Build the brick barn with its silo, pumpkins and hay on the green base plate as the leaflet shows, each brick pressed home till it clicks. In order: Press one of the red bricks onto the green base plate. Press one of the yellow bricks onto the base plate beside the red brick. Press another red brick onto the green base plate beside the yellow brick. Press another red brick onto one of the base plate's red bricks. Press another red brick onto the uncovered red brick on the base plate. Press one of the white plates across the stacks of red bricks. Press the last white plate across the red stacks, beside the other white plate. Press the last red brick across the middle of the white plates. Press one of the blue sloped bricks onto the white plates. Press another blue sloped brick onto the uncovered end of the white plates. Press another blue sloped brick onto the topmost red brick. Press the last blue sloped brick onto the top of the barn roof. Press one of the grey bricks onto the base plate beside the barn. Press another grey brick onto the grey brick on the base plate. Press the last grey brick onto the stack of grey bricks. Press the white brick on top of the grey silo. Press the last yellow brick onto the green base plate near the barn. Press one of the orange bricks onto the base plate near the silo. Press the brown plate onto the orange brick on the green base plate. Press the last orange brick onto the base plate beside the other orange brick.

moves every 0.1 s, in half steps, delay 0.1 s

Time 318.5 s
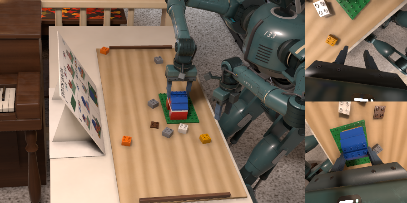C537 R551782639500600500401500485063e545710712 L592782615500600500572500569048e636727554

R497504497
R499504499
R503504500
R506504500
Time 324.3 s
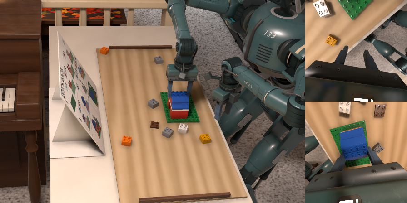C537 R552782640500600500401500487063e545709713 L592782615500600500572500569048e636727554

R497526503
R497528503
hold
hold
R499514501
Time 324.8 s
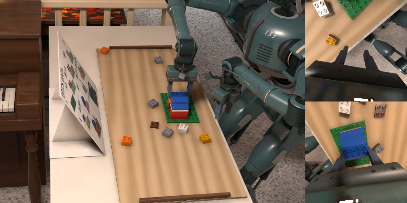C537 R552783640500600499401500487063e545710713 L592782615500600500572500569048e636727554

R500504500503500500510
R500500500501500499509
R500500500500500500500
hold
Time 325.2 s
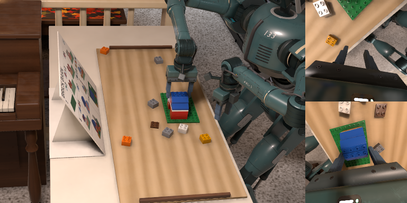C537 R552783640501600500401501487072e545710713 L592783615500600500572500569048e636727554

hold
R500494500
R500488500
R500488500
